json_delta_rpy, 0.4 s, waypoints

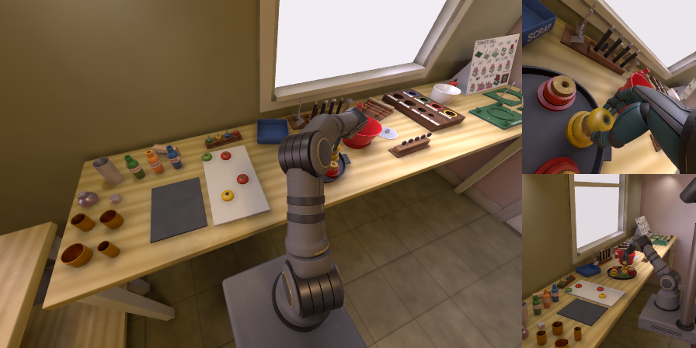R 476 -385 81, 0 0 -100, 73 -68 0, 38, tips 14 13 104, 20 64 105, 5 63 105. Base. Camera 12 130 613, 61 -24 -76, -36 -93 0

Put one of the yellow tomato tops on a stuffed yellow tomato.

{"arm": {"position": {"x": 1.0, "y": 0.8, "z": -14.7}, "grip": 0.29, "thumb": {"thumb_x": 0.0, "thumb_y": 8.0, "thumb_z": -1.0}, "index": {"index_x": -0.3, "index_y": -3.9, "index_z": -0.2}, "middle": {"middle_x": -0.1, "middle_y": -4.0, "middle_z": -0.9}}, "base": {"forward": 0.1, "left": 0.0, "turn_left": 0.0}}
